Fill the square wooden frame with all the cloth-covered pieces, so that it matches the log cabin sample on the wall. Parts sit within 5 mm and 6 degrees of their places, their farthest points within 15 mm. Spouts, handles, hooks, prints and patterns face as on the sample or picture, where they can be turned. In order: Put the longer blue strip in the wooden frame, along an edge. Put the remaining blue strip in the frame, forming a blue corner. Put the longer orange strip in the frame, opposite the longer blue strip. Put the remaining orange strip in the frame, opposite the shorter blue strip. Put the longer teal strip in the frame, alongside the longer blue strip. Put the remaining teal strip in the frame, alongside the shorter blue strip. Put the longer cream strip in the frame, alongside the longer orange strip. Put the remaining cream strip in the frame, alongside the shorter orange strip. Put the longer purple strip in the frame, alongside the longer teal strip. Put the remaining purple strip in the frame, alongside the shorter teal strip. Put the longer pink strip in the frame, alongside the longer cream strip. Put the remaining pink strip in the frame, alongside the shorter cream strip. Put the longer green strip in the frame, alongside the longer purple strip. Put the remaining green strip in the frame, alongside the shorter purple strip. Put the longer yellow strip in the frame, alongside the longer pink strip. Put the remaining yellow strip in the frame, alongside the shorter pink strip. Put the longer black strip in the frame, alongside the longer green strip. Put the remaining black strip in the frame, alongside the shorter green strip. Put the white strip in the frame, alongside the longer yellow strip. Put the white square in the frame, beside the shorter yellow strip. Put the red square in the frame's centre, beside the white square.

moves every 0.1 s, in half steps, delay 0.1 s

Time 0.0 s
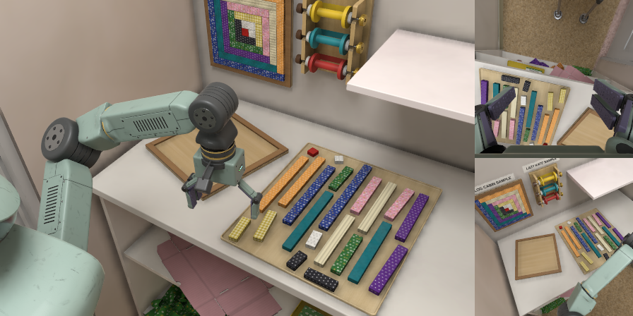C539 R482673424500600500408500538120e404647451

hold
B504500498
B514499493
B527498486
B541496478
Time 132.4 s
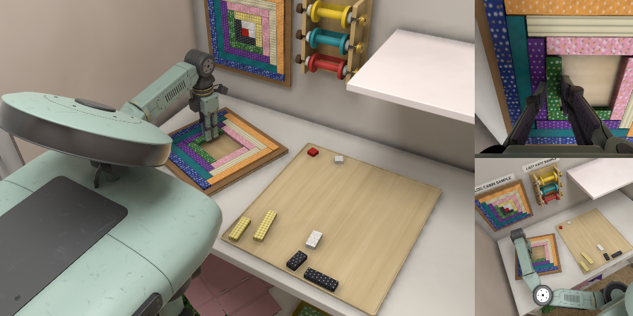C539 R464724563500600500561500420024e411681492

hold
hold
R500500500500500500511
hold
hold
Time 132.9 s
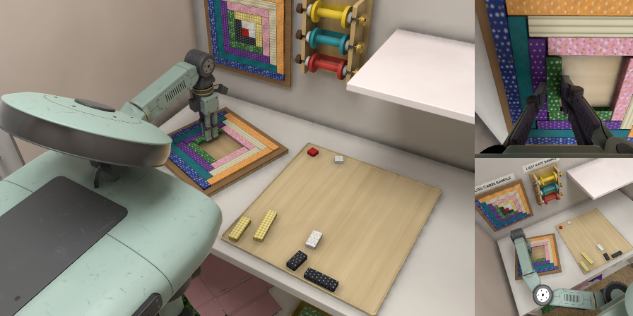C539 R464724563500600500561500420026e411681492

hold
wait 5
R498502501
hold
hold
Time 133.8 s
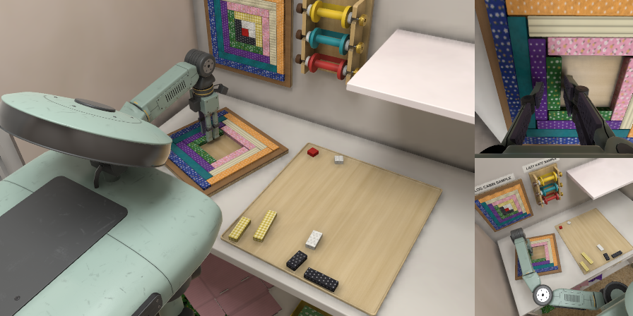C539 R464724563500600500560500420035e411681492

R498490501
R501478497
R510470479500498500500
R518474456500494500500
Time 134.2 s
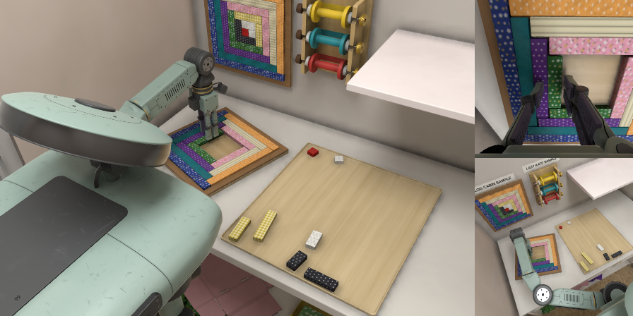C539 R464721563500600500561500421035e411679492

R531480425500490500500
R541488401499486498500
R548494384499484498500
R551498377499482498500
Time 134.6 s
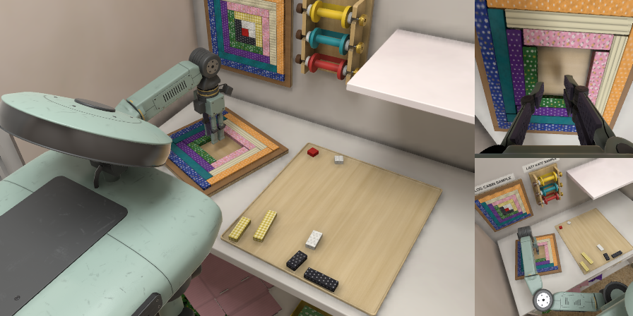C539 R471718546500600501567500426035e403677487

R552500374497482499500
R554500370497482499500
R554500370497482499500
R554500370497482499500
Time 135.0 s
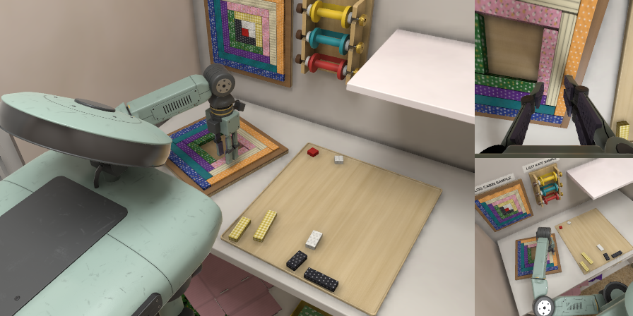C539 R482717519500600501576501435035e400672483

R553500373497482499500e512478499
R555500372497482499500
R554500370497484499500
R553500373497484499500e543490524
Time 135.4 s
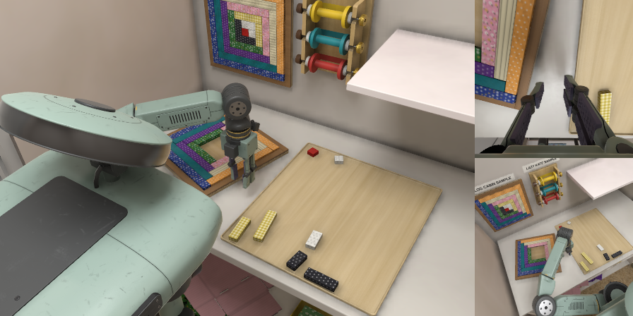C539 R492718493500600501584501445035e404666483

R550506383499484498500e549498529
R543512397499484498500e553504531
R531516422497488499500e549514532
R522518451496494498500e533516523
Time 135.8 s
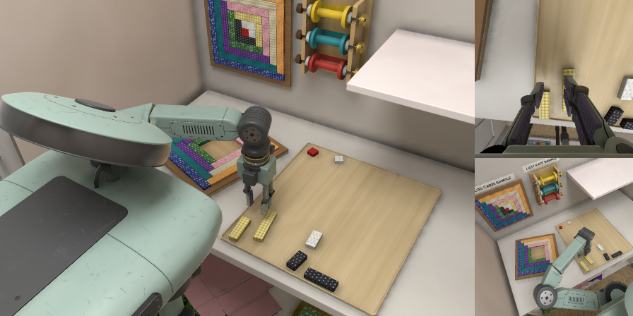C539 R502719470500600502589501455035e415666489

R513514474e518508512
Re507504503
hold
hold
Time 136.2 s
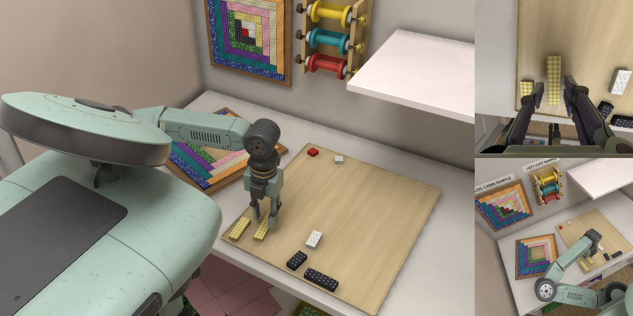C539 R504721465500600500590500456035e417667490

hold
hold
R500512500
R500524500
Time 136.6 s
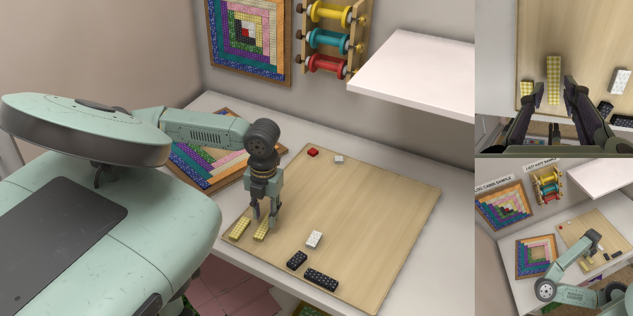C539 R504722465500600500590500456035e417668491

R500526500
R500520500
R500512500
hold
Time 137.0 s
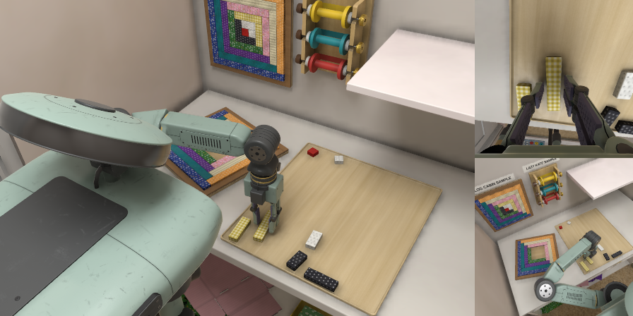C539 R504726465500600500590500456035e417669491

R500500500
R500498500500500500479
hold
R500500500
hold
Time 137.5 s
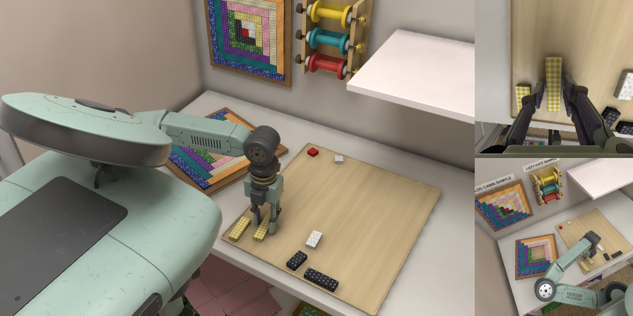C539 R504726465501600500590500456026e417669491

hold
hold
hold
hold
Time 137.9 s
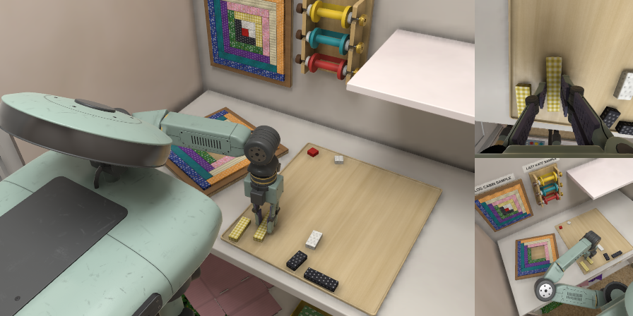C539 R504726465501600500590499456024e417669491

hold
hold
R500476500
R499456503500498500500
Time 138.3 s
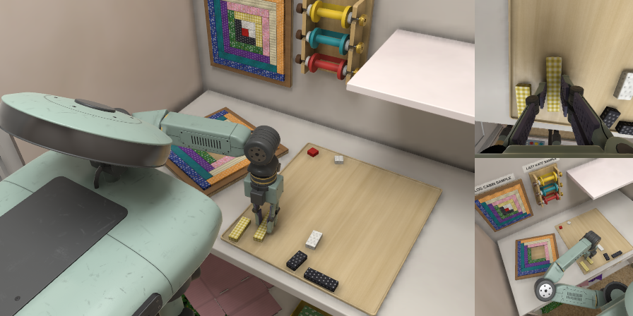C539 R504723465501600500590500456024e417669491

R495458521500492500500
R490474541501486502500
R483484570501476502500
R477490594502468499500
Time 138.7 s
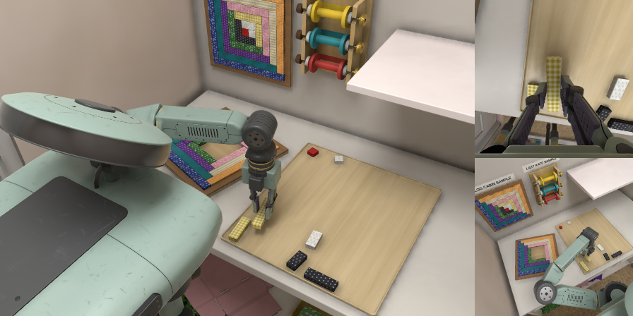C539 R502718473500600500594500466024e413667488

R471496610502462499500
R471500613504462499500e470510489
R472500617504460499500
R472500617503458501500
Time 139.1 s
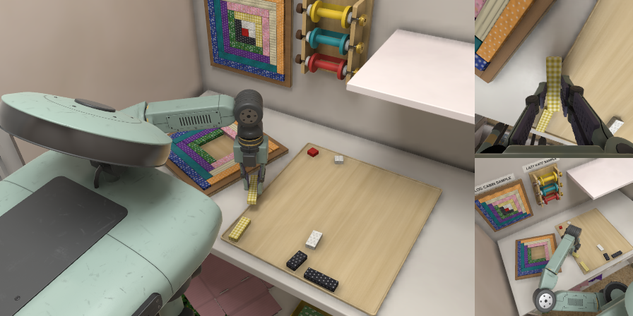C539 R496717497501600501600499493024e407669486

R470500615504460502500
R470500618506460501500
R472500617504460499500
R472500617504458499500
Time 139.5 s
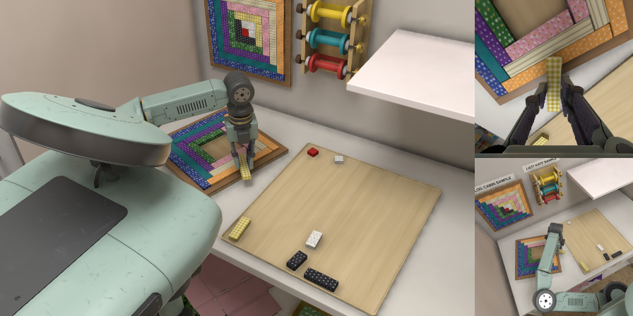C539 R490717521500600502597500523024e407669486

R472500617504460502500
R474500613504462502500
R475504605506464501500
R477508596506466501500
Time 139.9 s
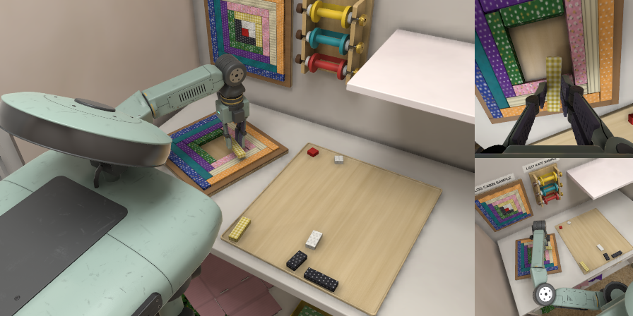C539 R484718545498600503587500549024e413669489

R484512572503474501500
R491514547503484501500
R496510522503492501500
hold
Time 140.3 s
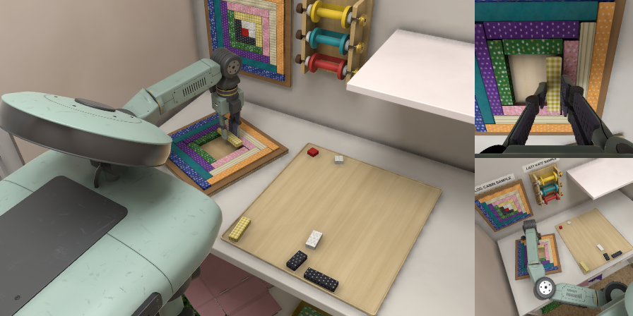C539 R481720556497600504580500561024e417671492

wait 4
R502500499
hold
hold
hold
R501506502
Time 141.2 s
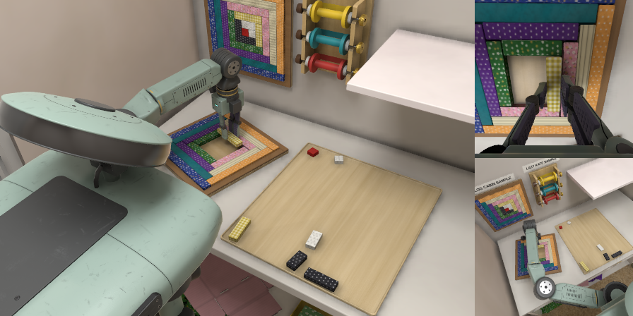C539 R481720556497600504579500561024e417671492

R503512501
R503512498
R504508495
R503510498495500496500
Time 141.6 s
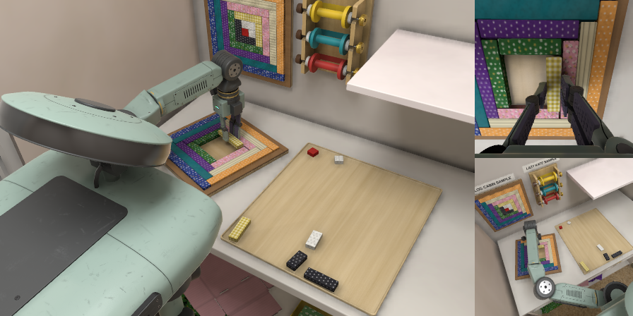C539 R482722556497600504580500561024e417672492

R502514503491500494500
R503512505494500495500
R503504505
R502500503
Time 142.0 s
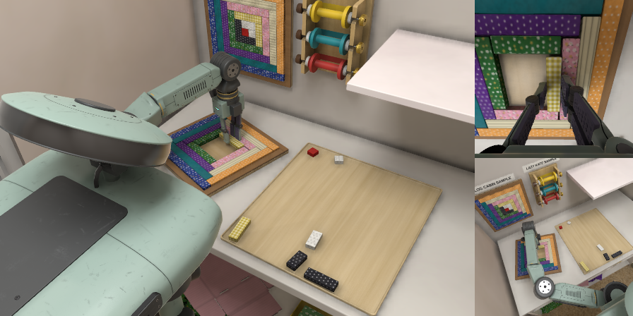C539 R482724556500600500580500561024e418674493

hold
hold
R501500502500500500511
hold
hold
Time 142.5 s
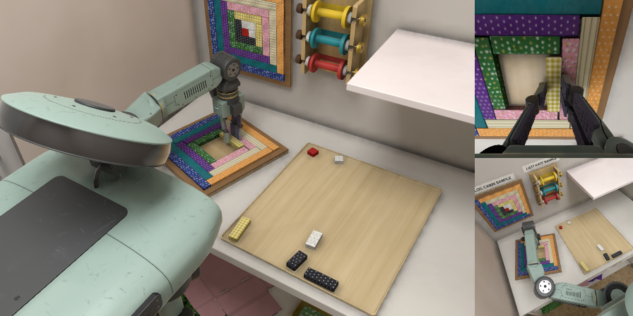C539 R482724556500600500580500561031e418674494

hold
hold
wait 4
R500488500
R501476497500502500500
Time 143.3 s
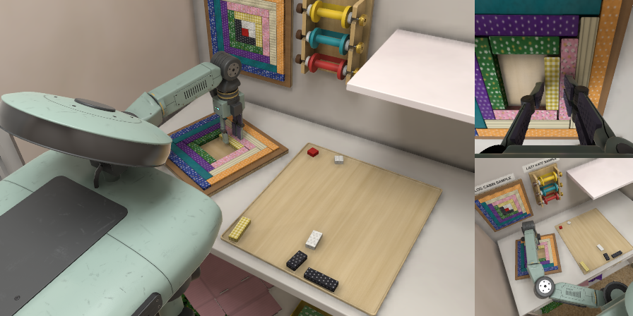C539 R482724556500600500580500561035e418674493

R501472480500508500500
R503476459500514500500
R503482430500524500500e462492480
R504486404500534500500e450496474
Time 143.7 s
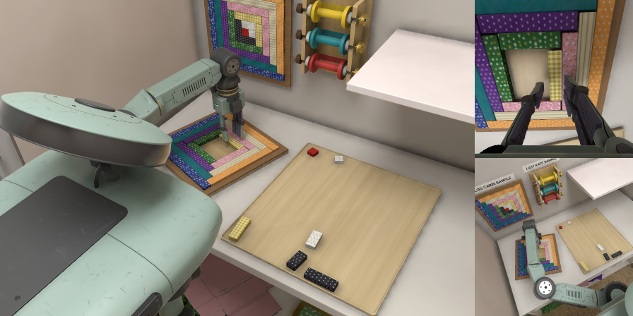C539 R483719551500600500584500555035e414671491

R505494387500540500500
R507498383498542501500
R507500381497544499500
R506500379497544499500
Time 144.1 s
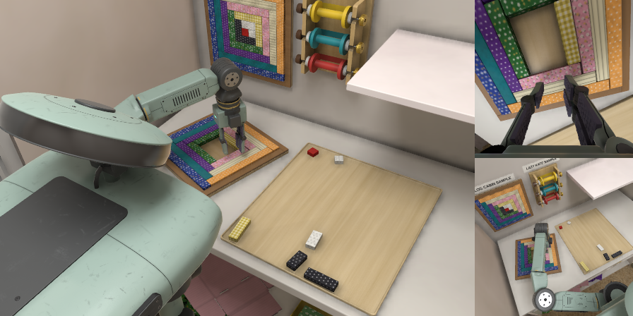C539 R484717527500600501596500528035e404670484

R506502379497542499500
R508502378498544501500
R508500378498544501500
R508500378497544499500
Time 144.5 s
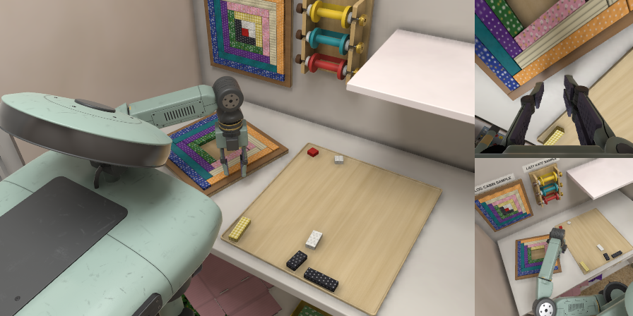C539 R485717502500600502600500497035e398670480

R506500379497544499500e493512500
R507502383496542501500
R507506391496540501500
R506512403497534499500
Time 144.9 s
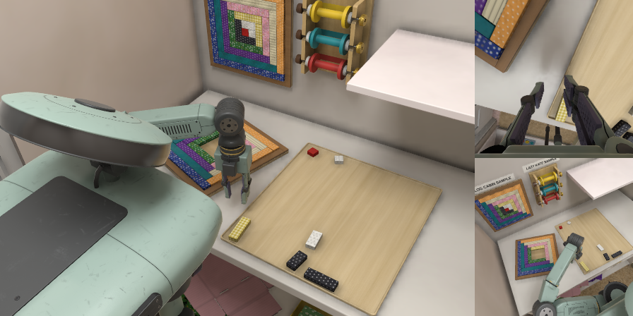C539 R487718474500600501593500463035e397671480

R506518428497526499500
R505520451498518501500
R503512476
R502504492
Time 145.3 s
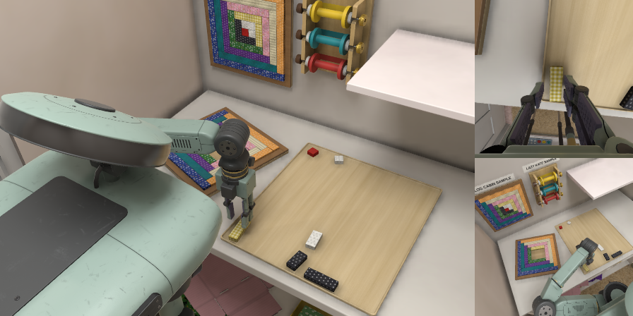C539 R487721463500600501587501451035e400671482

hold
hold
R500512500
R500524500
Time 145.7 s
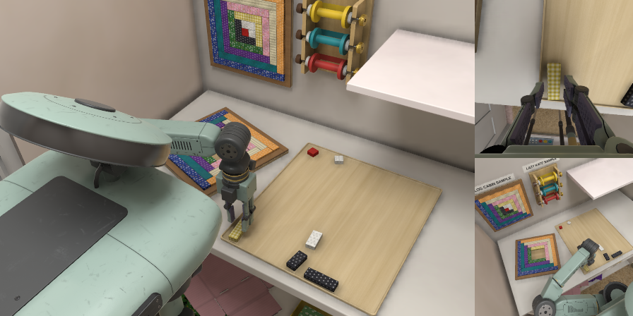C539 R487722463500600501587500451035e400671482

R502526499
R502520499
R500512500
hold
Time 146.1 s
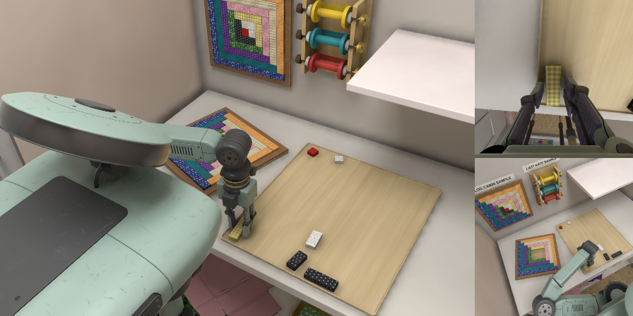C539 R488727463500600500587500451035e400673483

hold
R500500500500500500479
hold
hold
hold
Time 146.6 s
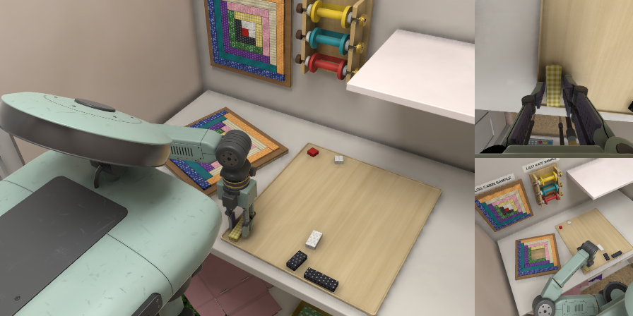C539 R487727463500600500587500451026e400673483

hold
hold
hold
hold
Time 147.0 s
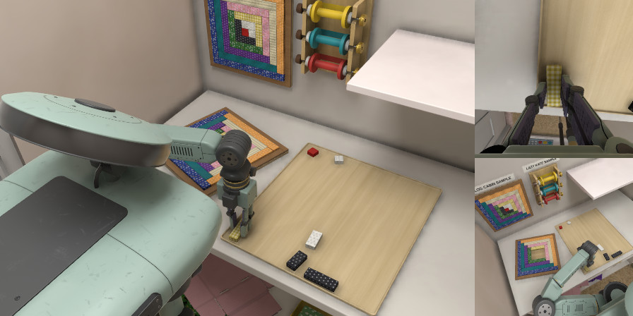C539 R487727463500600500587500451024e400673483

hold
hold
R500474500
R499452503
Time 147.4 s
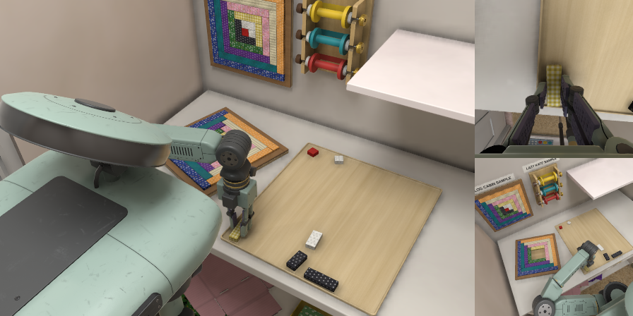C539 R488725463500600500587500451024e400672483

R497456517500504500500
R494474541500508500500
R490486570502510499500
R487492594502514499500
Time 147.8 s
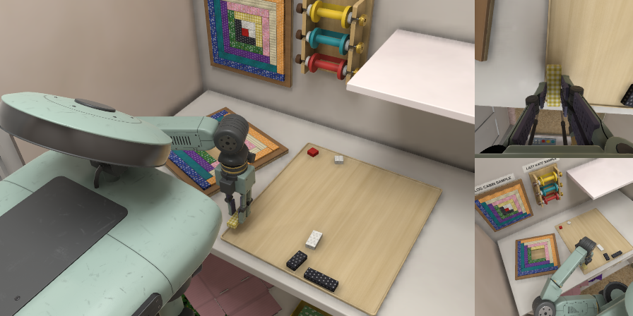C539 R486718471501600501585500447024e398673482

R486496607503516498500e479510488
R485498615504516499500e485502489
R483498616506516498500e492506496
R484502618503518498500e497494495
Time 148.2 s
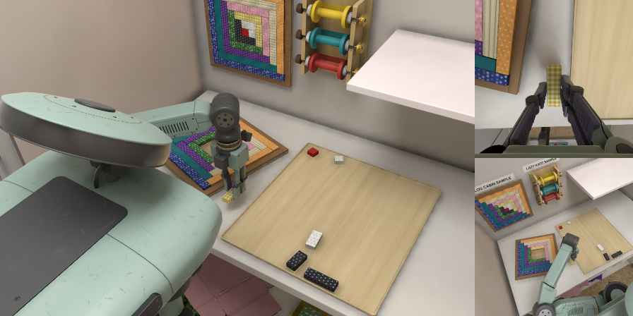C539 R483717494502600501578499438024e395677481

R486502620503518498500e502490499
R484500618506518498500
R484500618506518498500
R483500616506518498500
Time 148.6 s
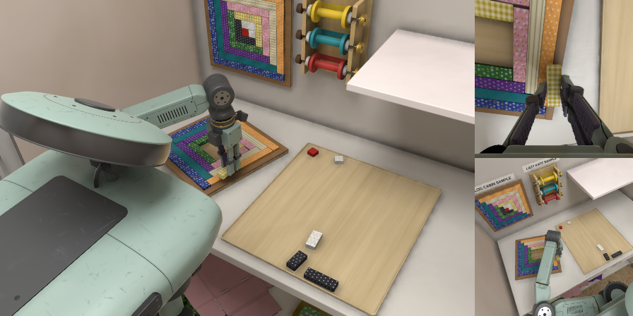C539 R480717519504600503569499428024e397677482

R487504604503516498500
R489508593503514498500
R491514572504510499500
R496514547504506499500
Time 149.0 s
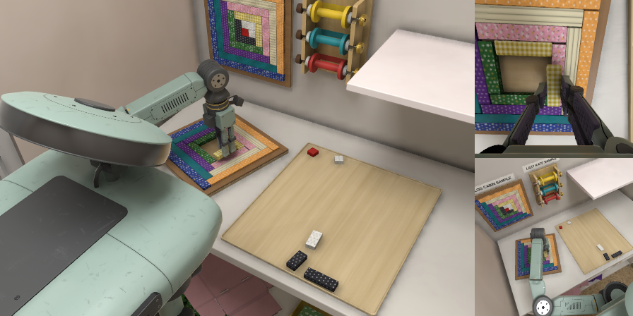C539 R477719538506600503562499421024e401680487

R499508523
hold
hold
R500500500
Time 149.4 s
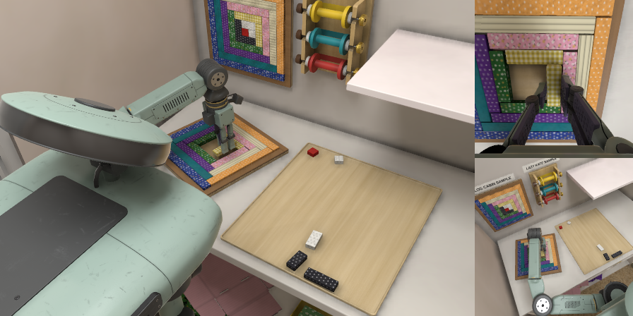C539 R477720541506600505561500421024e402681487

R500502500
R500508500
R500514500
R497512499
R496506498
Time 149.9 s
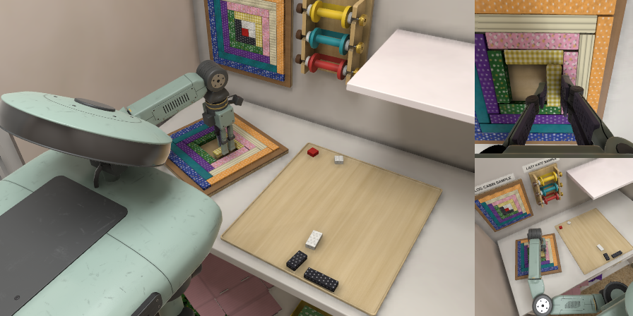C539 R477722541506600505561500421024e402682487

R499508496496500505500
R505514497491502511500
R506512498492502510500
R506504498
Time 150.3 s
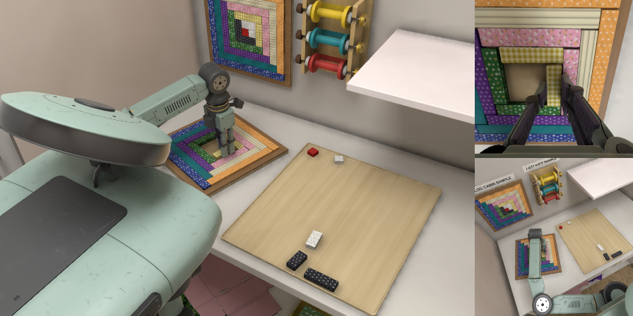C539 R477724540501600500560500420024e405681489

hold
hold
hold
R502500499500500500511
hold
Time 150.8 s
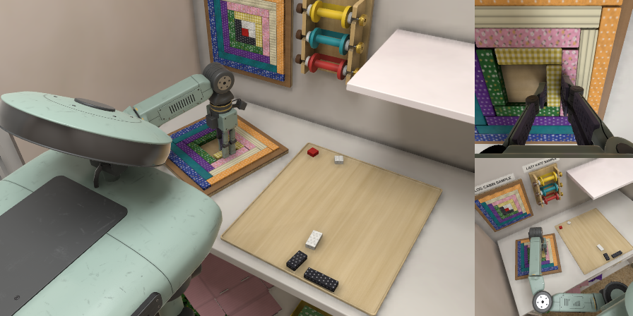C539 R478724540500600500560500420024e405681489

hold
hold
hold
hold
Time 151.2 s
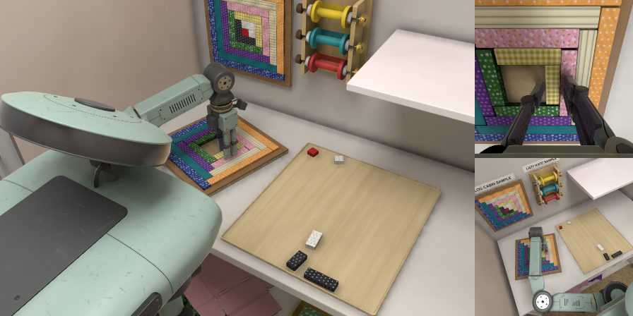C539 R478724540500600500560500420035e405681489

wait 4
R498502501
hold
hold
R497490499
R501478497e503474493
R508470480500506500500e501458487
R519474457500512500500e498464487
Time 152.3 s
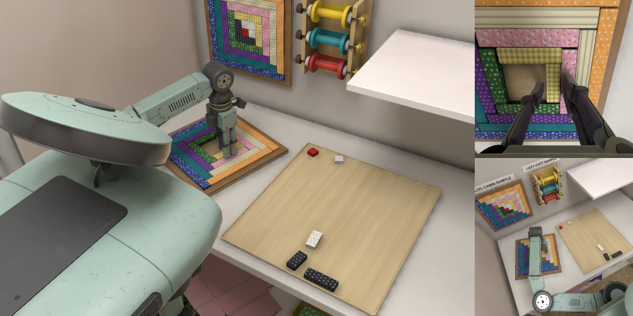C539 R478721540500600500560500420035e405676488

R534480430500522500500
R548488404500530500500
R552494389500534500500
R554498382497536499500
